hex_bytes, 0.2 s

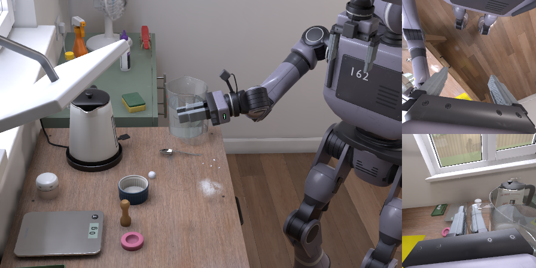R -22 773 1316, -97 18 -15, -16 -3 99, 17. L 416 617 1359, 0 100 0, 76 0 -65, 94. Camera 1057, 2 53 84, 100 -4 0

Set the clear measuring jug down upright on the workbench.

7C26E97099C07FF7AEFF5800800800800800800000
